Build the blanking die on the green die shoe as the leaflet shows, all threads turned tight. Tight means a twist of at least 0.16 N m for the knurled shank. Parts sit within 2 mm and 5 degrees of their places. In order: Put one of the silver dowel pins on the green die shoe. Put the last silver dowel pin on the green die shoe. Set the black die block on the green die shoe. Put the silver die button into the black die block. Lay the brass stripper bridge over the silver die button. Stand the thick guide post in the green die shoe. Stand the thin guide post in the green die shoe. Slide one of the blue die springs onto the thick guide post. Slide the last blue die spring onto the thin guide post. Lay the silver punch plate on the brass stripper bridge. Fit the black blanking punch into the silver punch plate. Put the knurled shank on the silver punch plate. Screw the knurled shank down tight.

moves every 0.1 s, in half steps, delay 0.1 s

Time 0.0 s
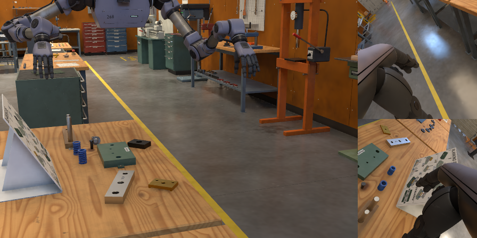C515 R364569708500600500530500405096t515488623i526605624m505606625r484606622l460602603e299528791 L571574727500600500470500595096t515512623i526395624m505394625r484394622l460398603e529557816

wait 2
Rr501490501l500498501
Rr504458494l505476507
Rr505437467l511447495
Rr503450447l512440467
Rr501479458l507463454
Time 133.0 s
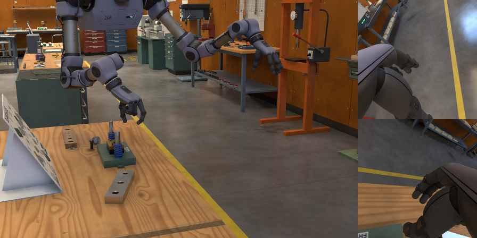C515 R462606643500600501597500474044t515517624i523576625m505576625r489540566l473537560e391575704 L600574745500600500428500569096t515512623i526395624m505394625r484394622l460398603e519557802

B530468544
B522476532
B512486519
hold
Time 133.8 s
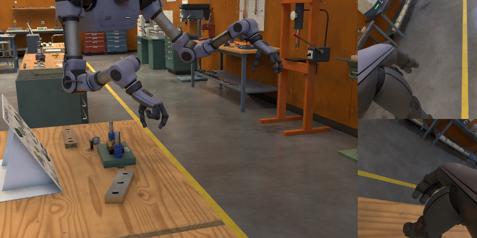C515 R478606631500600501599500486044t515517624i523576625m505576625r489540566l473537560e397575687 L601574750500600500420500560096t515512623i526395624m505394625r484394622l460398603e515557797

hold
R491506483t500499500i500501500m500501500
R484512465500498500500t500495500i500505500m500505500
R473518444t500492500i501508500m500508500
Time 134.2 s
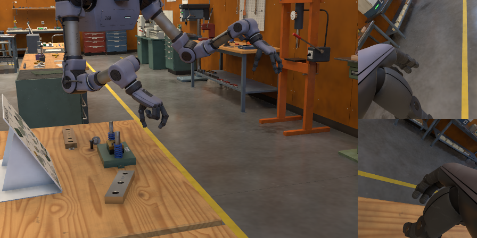C515 R477607629500600501599500486045t515517624i523576625m505577625r489540566l473537560e395574683 L602574750500600500420500560096t515512623i526395624m505394625r484394622l460398603e515557797

R468522432500498500500t500490500i501510500m500510500
R462528419500496500500t500491500i501509500m500509500
R457532412
R455532408498496499500
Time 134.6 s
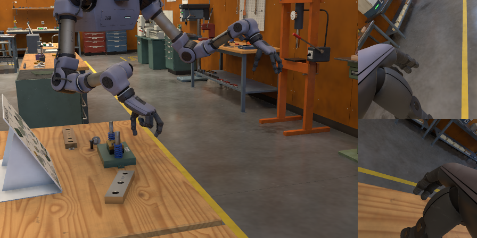C515 R470612615500600501599500489067t515506624i524588625m505588625r489540566l473537560e387570669 L601574749500600500420500560096t515512623i526395624m505394625r484394622l460398603e515557797

R457532409498496499500
R458532410
R459532413498498499500
R459536417497496501500
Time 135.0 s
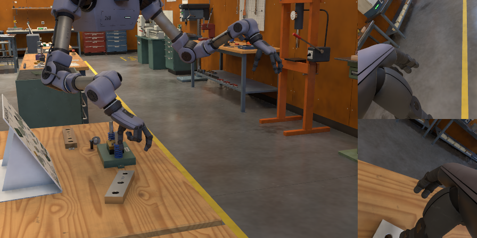C515 R461618596500600501600500491070t515505624i524589625m505590625r489540566l473537560e386563656 L601574749500600500420500560096t515512623i526395624m505394625r484394622l460398603e515557797

R464538427
R475544445500498500500
R483546462500498500500
R491544480
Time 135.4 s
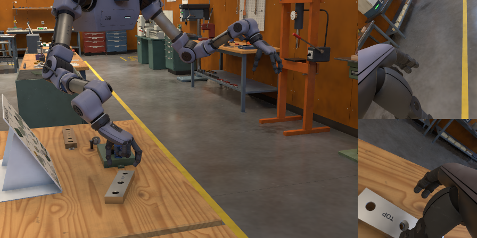C515 R455627582500600501600500493070t515504624i524589625m505590625r489540566l473537560e393558648 L601574749500600500420500560096t515512623i526395624m505394625r484394622l460398603e515557797

R497536493
R500520500
hold
hold
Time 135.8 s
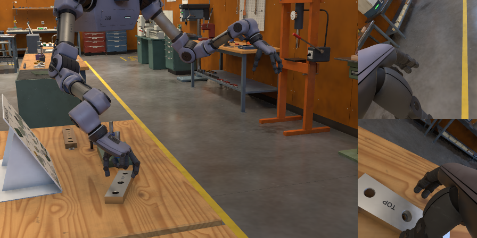C515 R454633580500600500600500494070t515504624i524589625m505590625r489540566l473537560e397557647 L601574749500600500420500560096t515512623i526395624m505394625r484394622l460398603e515557797

hold
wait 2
R497500501
hold
hold
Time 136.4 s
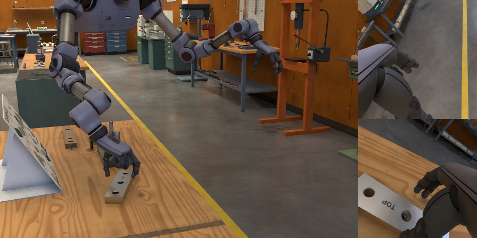C515 R454633580500600500600500494070t515504624i524589625m505590625r489540566l473537560e396557647 L601574749500600500420500560096t515512623i526395624m505394625r484394622l460398603e515557797

hold
R500514500500498500500t500501500i500499500
R499528502t500502500i500497500m500498500
R501534503t500504500i500498500
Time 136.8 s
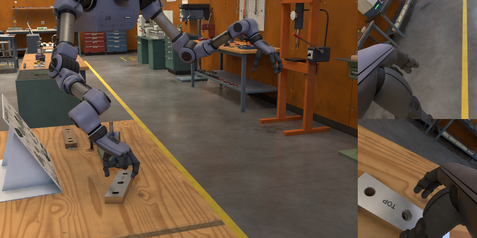C515 R453635580500600500600500494069t515505624i524589625m505590625r489540566l473537560e399556647 L601574749500600500420500560096t515512623i526395624m505394625r484394622l460398603e515557797

R502530501t500509500i500495500m500495500r500500499l500500498
R500526500t500501500i500499500m500499500r500500501l500501500
R500518500t500498500r500500501l500500501
R500510500i500502500l500500501
